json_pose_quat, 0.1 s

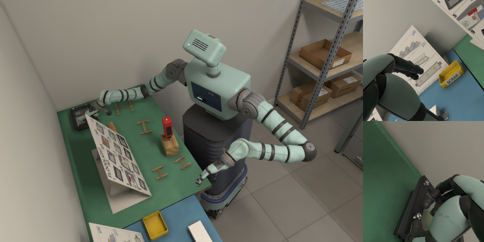R 526 -533 50, 6 -22 -97, 87 -47 16, 12, tips 14 21 91, 15 54 91, 5 37 62. L 463 266 148, 43 -12 -89, -86 23 -45, 81, tips 13 10 103, 18 -89 104, 3 -89 105. Base. Camera 985 637 1165, -51 -48 -71, -66 75 -4
{"right": {"position": [0.526, -0.533, 0.050], "rotation": [0.112, 0.857, 0.501, -0.030], "gripper": 0.012, "thumb": [0.014, 0.021, 0.091], "index": [0.015, 0.054, 0.091], "middle": [0.005, 0.037, 0.062]}, "left": {"position": [0.463, 0.266, 0.148], "rotation": [0.137, -0.592, 0.772, -0.186], "gripper": 0.081, "thumb": [0.013, 0.010, 0.103], "index": [0.018, -0.089, 0.104], "middle": [0.003, -0.089, 0.105]}, "base": [0.000, 0.000, 0.000]}

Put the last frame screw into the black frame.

{"right": {"position": [0.525, -0.532, 0.069], "rotation": [0.113, 0.858, 0.501, -0.030], "gripper": 0.010, "thumb": [0.014, 0.024, 0.091]}, "left": {"position": [0.463, 0.266, 0.149]}, "base": [0.000, 0.000, 0.001]}
